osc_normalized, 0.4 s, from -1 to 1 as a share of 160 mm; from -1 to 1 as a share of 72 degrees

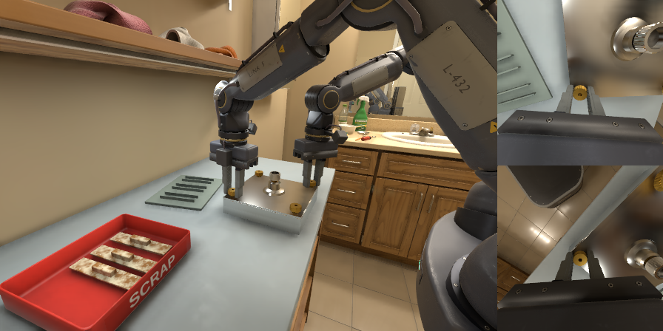R 454 28 60, 0 1 -100, 42 91 0, 24. L 564 225 59, 0 -1 -100, -99 -15 0, 24. Base. Camera 185 593 301, 63 -71 -31, -74 -68 3

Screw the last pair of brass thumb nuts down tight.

[-0.004, -0.001, -0.001, 0.001, 0.000, -0.709, 0.65, 0.003, -0.001, -0.001, 0.003, -0.003, -0.714, 0.65, 0.000, 0.000, 0.000]
